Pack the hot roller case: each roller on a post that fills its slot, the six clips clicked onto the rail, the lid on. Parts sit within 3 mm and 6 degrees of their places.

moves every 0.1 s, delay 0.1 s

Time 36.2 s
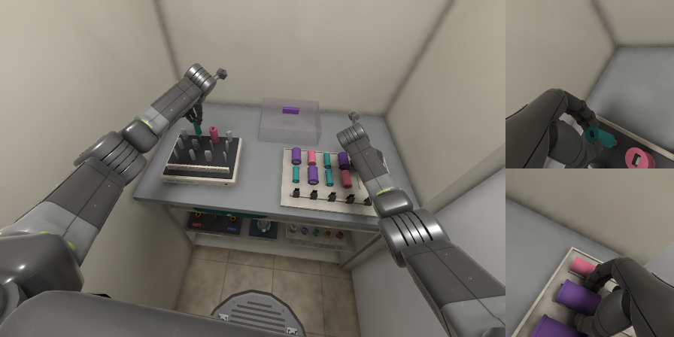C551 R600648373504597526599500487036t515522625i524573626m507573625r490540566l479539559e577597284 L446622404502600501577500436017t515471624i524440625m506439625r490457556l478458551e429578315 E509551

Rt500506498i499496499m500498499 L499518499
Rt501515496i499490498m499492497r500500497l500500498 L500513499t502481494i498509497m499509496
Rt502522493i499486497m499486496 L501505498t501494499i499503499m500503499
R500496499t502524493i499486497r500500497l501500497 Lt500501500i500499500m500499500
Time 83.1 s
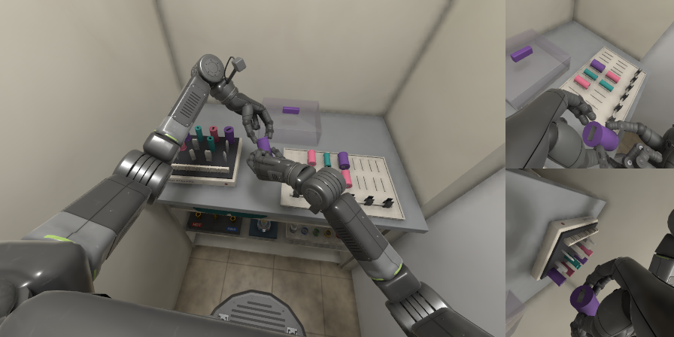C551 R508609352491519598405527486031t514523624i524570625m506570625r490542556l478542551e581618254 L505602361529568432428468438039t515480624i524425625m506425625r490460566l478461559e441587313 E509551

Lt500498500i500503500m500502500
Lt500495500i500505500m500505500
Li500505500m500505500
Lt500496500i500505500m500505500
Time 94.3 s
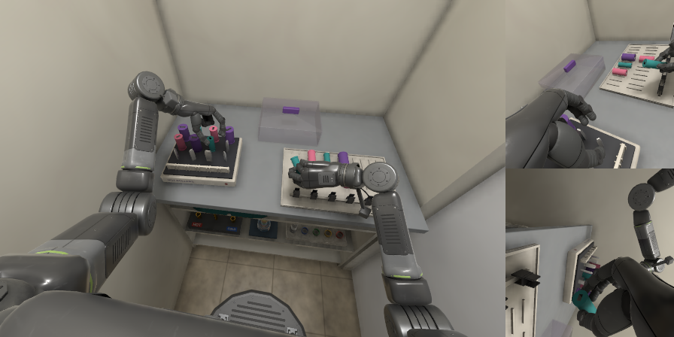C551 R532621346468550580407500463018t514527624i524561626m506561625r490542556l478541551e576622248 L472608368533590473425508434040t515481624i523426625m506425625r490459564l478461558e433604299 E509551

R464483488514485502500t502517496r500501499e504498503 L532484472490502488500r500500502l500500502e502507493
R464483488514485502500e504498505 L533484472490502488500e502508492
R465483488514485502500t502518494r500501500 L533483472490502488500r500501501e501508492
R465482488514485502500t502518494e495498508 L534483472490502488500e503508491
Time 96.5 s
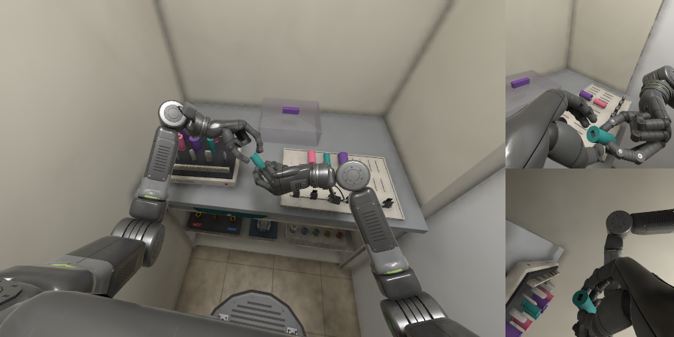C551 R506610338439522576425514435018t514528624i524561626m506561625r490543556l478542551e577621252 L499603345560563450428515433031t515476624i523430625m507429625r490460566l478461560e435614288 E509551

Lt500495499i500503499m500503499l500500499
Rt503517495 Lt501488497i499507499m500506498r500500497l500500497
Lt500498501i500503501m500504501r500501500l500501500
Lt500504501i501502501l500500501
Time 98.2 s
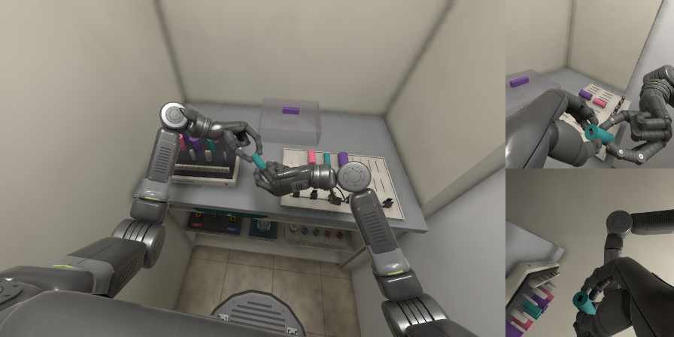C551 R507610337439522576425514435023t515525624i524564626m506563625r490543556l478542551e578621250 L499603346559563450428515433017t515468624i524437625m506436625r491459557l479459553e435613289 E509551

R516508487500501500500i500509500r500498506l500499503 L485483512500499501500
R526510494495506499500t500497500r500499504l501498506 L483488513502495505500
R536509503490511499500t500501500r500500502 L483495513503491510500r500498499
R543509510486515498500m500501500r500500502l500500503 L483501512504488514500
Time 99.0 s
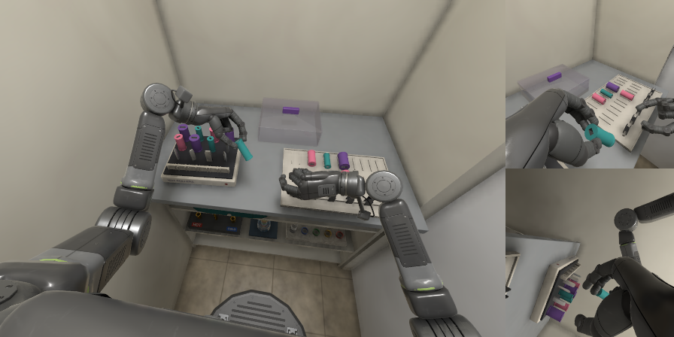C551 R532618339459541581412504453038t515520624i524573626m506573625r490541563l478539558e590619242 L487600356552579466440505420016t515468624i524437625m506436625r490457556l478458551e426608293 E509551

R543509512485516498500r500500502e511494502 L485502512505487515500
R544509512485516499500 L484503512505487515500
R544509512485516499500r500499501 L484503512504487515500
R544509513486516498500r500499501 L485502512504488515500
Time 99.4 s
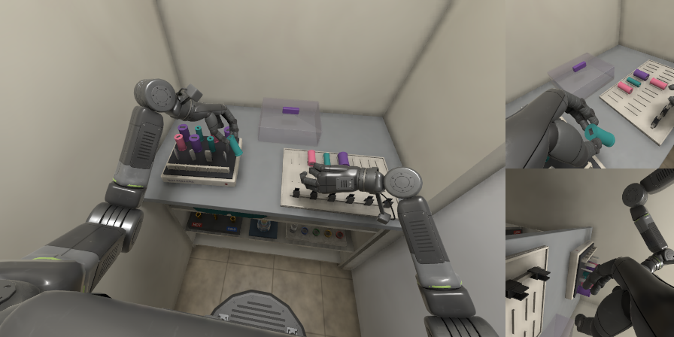C551 R549622343476557578404498472037t515521624i524573626m506573625r490541565l479539559e594616244 L480602362540589479454500411016t515468624i524437625m506436625r490457556l478458551e422605295 E509551

R543509513486516497500 L485502513504488515500
R543509513486515498500 L485503513505487515500
R544509513485516498500 L485503513505487515500
R544509513485516498500 L485503512505487515500
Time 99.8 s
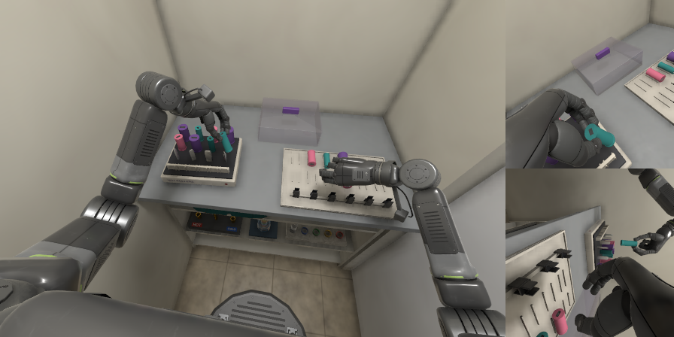C551 R566627348493572569400497492037t515521624i524573626m506573625r490540566l479539559e599612247 L474603367524596490470497405016t515468624i524437625m506436625r490457556l478458551e420602297 E509551

R542510512486515498500 L485503512505487515500
R533518510489512498500 L485503512505487515500
R523524506493508499500 L486504512504488514500
R511519502496504499500 L491502508503492509500
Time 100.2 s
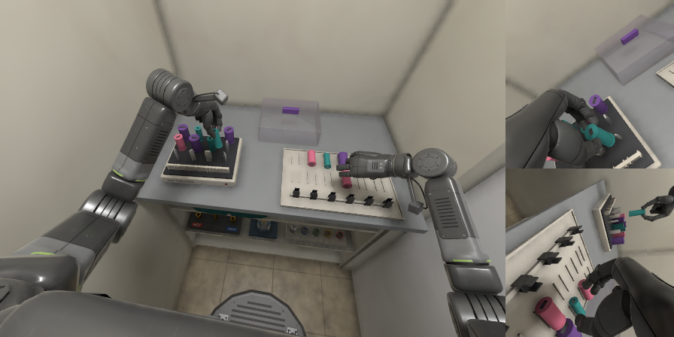C551 R581633352506583556401500511037t515521624i524573626m506573625r490540566l479539559e601608252 L468605373506600498486499401016t515468624i524437625m506436625r490457556l478458551e420600299 E509551

R504508500 L496500503
hold
hold
Lt503477491i497513496
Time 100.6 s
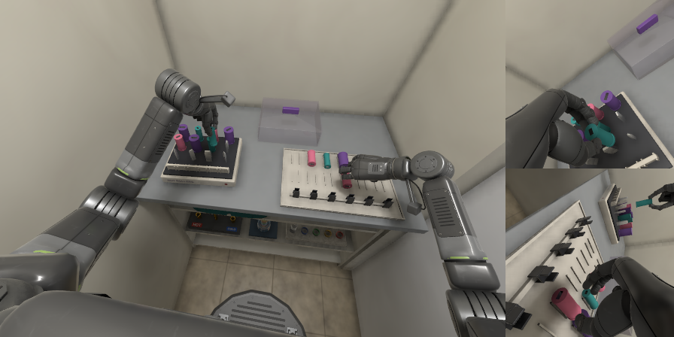C551 R583637353507584554401500513037t515521624i524573626m506573625r490540566l479539559e601609252 L466606374501600500492500400016t515468624i524437625m506436625r490457556l478458551e420600299 E509551

hold
hold
R499499500 L499500499
hold
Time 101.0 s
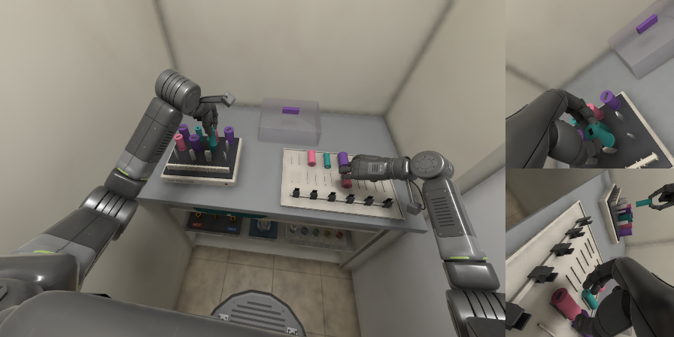C551 R583637353507584554401500513037t515521624i524573626m506573625r490540566l479539559e601609252 L466606374501600500491500400017t516468624i523436625m506436625r490457556l478458551e420600299 E509551

hold
hold
Le504501501
Le515508499
L500498499e527515496
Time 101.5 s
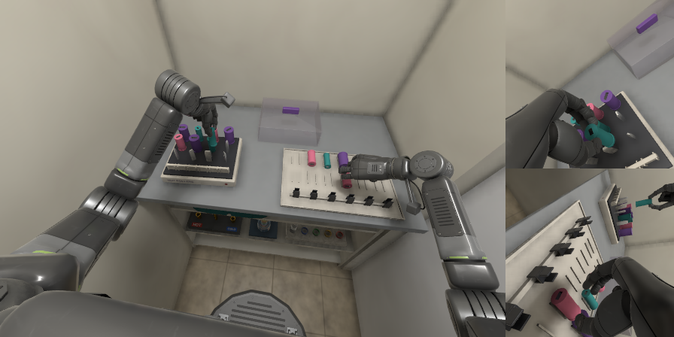C551 R583637353507584554401500513037t515521624i524573626m506573625r490540566l479539559e601609252 L466606374500600500491500400017t516468624i523436625m506436625r490457556l478458551e422601299 E509551

Le536517494
Le539516494
L499499499500500501500e540514494
R499499499 L499500499e539511494
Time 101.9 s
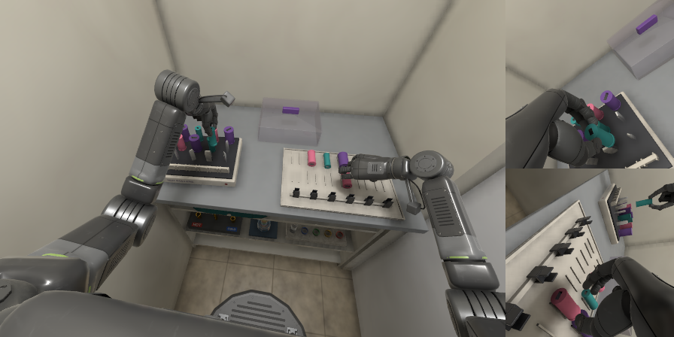C551 R583637353507584554401500513037t515521624i524573626m506573625r490540566l479539559e601609252 L466605374501600500491500400017t516468624i523436625m506436625r490457556l478458551e436607297 E509551

Le527506496
hold
hold
hold
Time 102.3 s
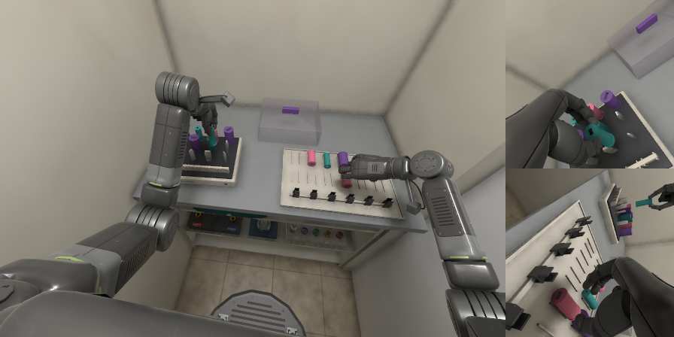C551 R583637353507584554401500513037t515521624i524573626m506573625r490540566l479539559e600609252 L466606374500600500491500400017t516468624i523436625m506436625r490457556l478458551e442609296 E509551

L478500502e476497501
L457501504t502478492e462496499
L440502506
L440502506
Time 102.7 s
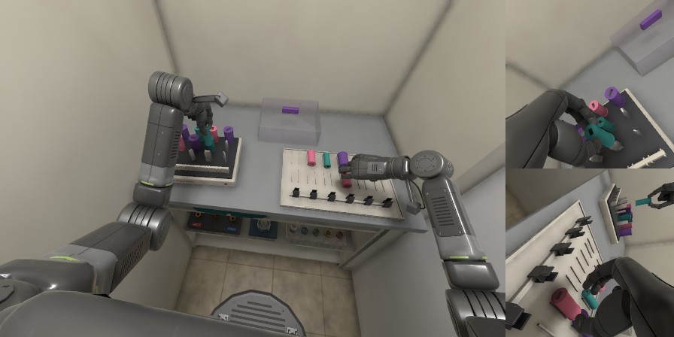C551 R583637353507584554401500513037t515521624i524573626m506573625r490540566l479539559e600608252 L456606375500600500491500400017t516468624i523436625m506436625r490457556l478458551e432608295 E509551

L441502506
L444502506
L455510505
L467517503
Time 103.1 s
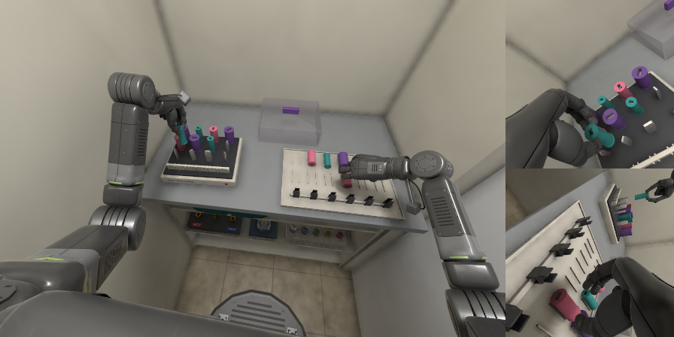C551 R583637353507584554401500513037t515521624i524573626m506573625r490540566l479539559e601609252 L435608378500600500491500400017t515468624i523436625m506436625r490457556l478458551e422606293 E509551

L482515501
L492506500
hold
hold
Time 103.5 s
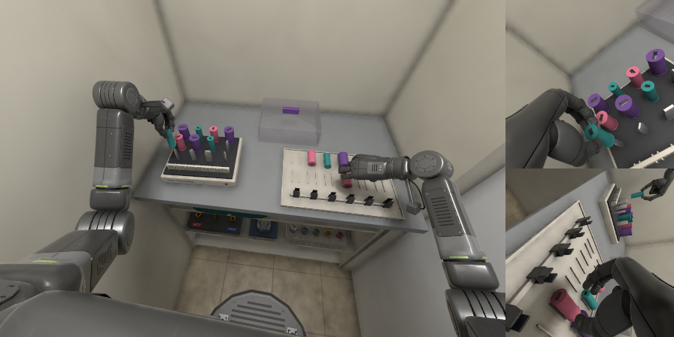C551 R583637353507584554401500513037t515521624i524573626m506573625r490540566l479539559e601609252 L429612379500600500491500400017t515468624i523436625m506436625r490457556l478458551e420607291 E509551

hold
hold
R500512503 L501504497502500499500t501478491m500510496
R500524506500501500500 L501508495504500499500
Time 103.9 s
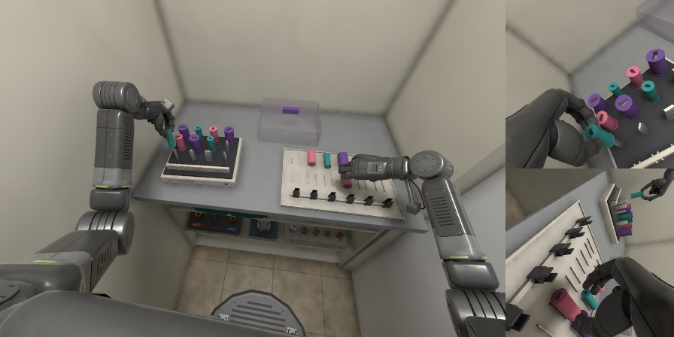C551 R583637353507584554401500513037t515521624i524573626m506573625r490540566l479539559e600609252 L429612379500600500491500400017t515468624i523436625m506436625r490457556l478458551e420608291 E509551

R500530506 L501510495
R500524503 L500508498502500499500
R500516500 L500508499
R500510499t500502500i500495499m500497500 L500510499
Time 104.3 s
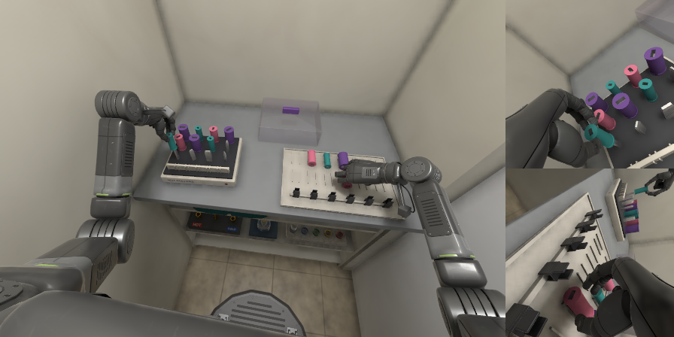C551 R583647355508584554401500514037t515521624i524573626m506573625r490540566l479539559e598610253 L429616378502600504491504400017t515468624i523437625m506436625r490457556l478458551e420610287 E509551

Rt500504500i500493499m500495500 L500515498
R500501498t500504500m500495500 L500520499
Rt500504500i499496500m500495500 L500524499
Rt500501500i499501500m500495500 L500524499
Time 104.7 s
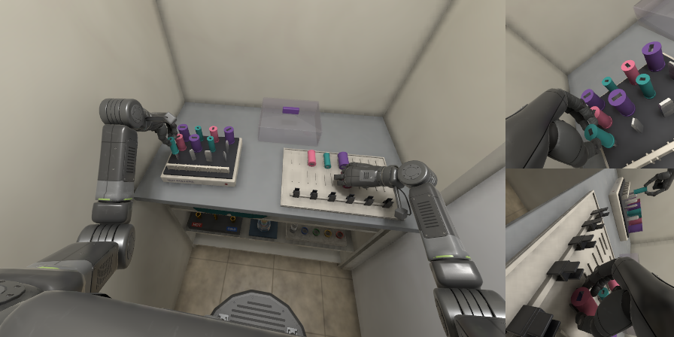C551 R583649355508584554401500514029t515524624i524567625m506568625r490540566l479539559e597611253 L429623378502600504491504400017t515468624i523437625m506436625r490457556l478458551e420613284 E509551

Rt500499500m500495500 L500519499
Rt501509498i500496499m500496498r500500499 L500512499t501483494i499510497m500508497
Rt502519495i499491498m499493496r500500497l500500498 L500505499t500494498i500503499m500503499
R500497499t502527492i499487497m499489495l501500497 Lt500501500i500499500m500499500
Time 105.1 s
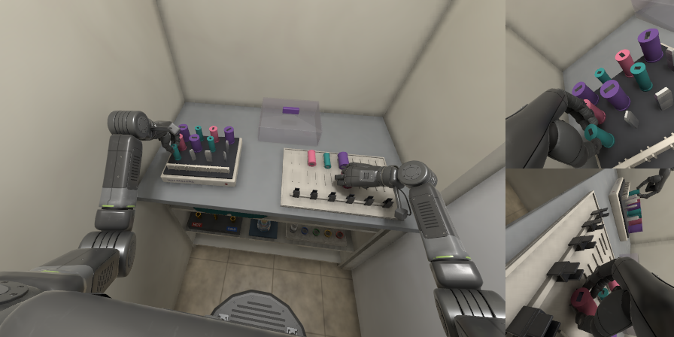C551 R583649355508584554401500514027t515524624i524567625m507566626r490540565l479539559e597611253 L429629378502600504491504400017t515468624i523437625m506436625r490457556l478458551e421614282 E509551

R499484499t502525492r500500497 L500499498t500501500
R497470499501498501500m500488495r500500497l501501497e503497502 L500496498
R489462498503494504500i498487496 L503484497500501499500i500499500m500499500
R479465496506490507500r500500497l500500498 L507470496499503498500t500503500i500496500m500496500
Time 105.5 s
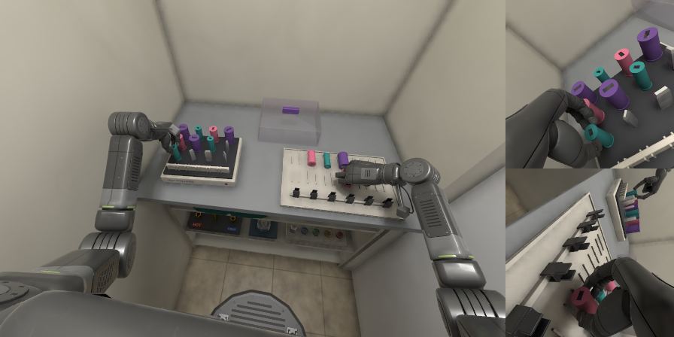C551 R582642355506584555401500512024t515527624i524566625m506566625r490540561l479539556e598610253 L429629378502600504491504400021t514471624i523435625m506434625r490457556l478458551e421614282 E509551

R471470494508487509500r500501497l500500498 L520465494498508494500t500511500i500490500m500490500r500502503l500502504
R468477494509486510500 L532471491496513490500t500510500i500492500r500503504l500501503
R467480494509485511500r500501498l500501498 L541478489495516487500m500495500r500501505l501502506
R467481495509484511500 L543480489495517486500t501502500r500501503l500500503
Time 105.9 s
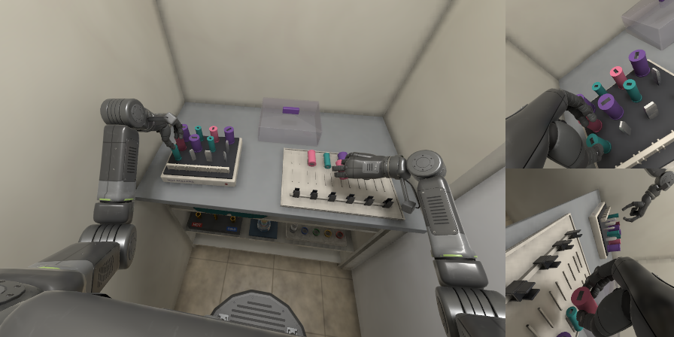C551 R571632354488577562401488495024t515527624i524566625m507566625r490541558l479540553e596611254 L438618376511599500480502402039t514480624i523426625m506425625r490459559l478459554e422611287 E509551

R467481494509484511500r500501498l500501498 L543481489495517486500m500501500l500500503
R467481495509484511500 L543481489495517486500r500500502l500500502
R466481494509484511500 L543481488495517486500r500500502e520494514
R467481495509485511500r499501499l500501499 L543481489495517486500r500500502e522494514
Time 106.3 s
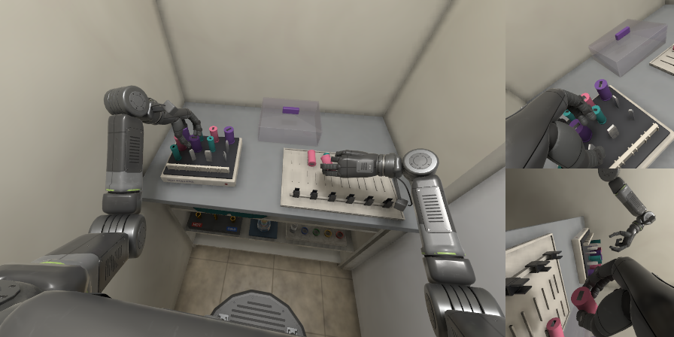C551 R558625352464567566407476473024t515527624i524566625m507566625r490542557l478541551e592612256 L455611371527596489460501409040t515481624i523426625m506426625r490459562l478460558e428609292 E509551

R467481495509485511500 L543481489495517486500r500500502l501500501
R467481496509485510500 L543481489495517486500r500500502e515492514
R466481495509484510500 L543481489496517486500r500500502e510490513
R466481495509484511500 L543482489495517486500l500501501e506489512
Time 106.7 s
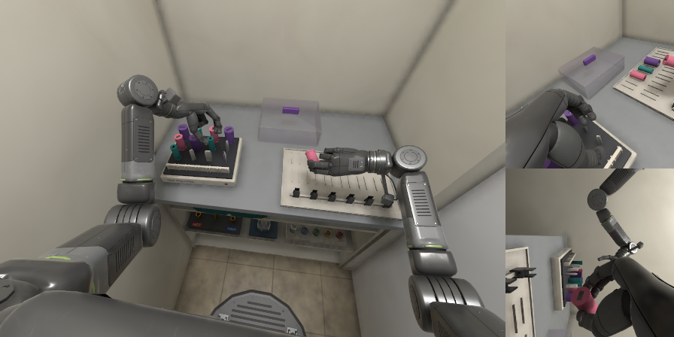C551 R545617350443553564418468453024t515527624i524566625m507566625r490542556l478542551e586613261 L471604367539589476441505420040t515481624i523426625m506426625r490460565l479460559e434606297 E509551

R466481496509484511500 L543482490495517486500e504488513
R465481496509484511500 L544481489495517486500e503487514
R466481496509485510500 L544482489496517487500e503486514
R466481496508485510500e488490520 L544481489496516486500e505484514
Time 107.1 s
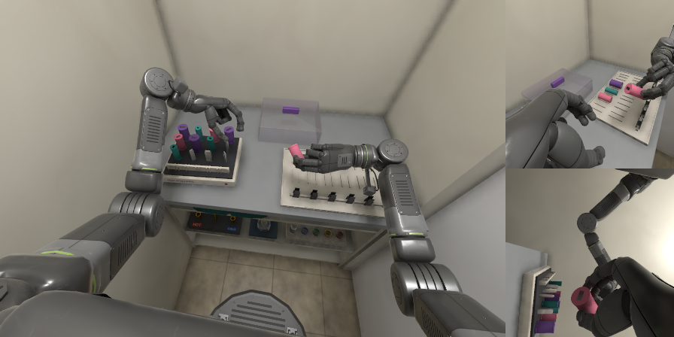C551 R533611349427538556432465436024t515527624i524566625m507566625r490542556l478542551e581612266 L486598363546580463427511432040t515481624i523426625m506426625r490460566l479461560e435602301 E509551

R466481496509484511500e495486521 L544482489495517486500e508483515
R468482497508485510500e498484522 L541483490495515487500e511483515
R479488497506490507500e498489515 L529488493497510491500e509488510
hold
